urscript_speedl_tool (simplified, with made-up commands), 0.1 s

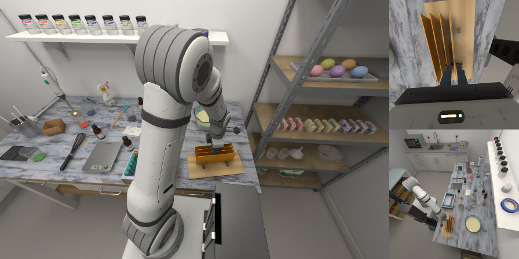R 99 608 426, 0 100 1, 11 1 -99, 13. Base. Head -84 47. Camera 757, 0 73 68, 100 0 0

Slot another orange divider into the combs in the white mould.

speedl(in_tool([0.000, 0.006, 0.086, -0.04, -0.01, 0.00]), a=5)
rq_move(225)
set_base([0.000, 0.000, 0.00])
set_head([0.00, 0.00])
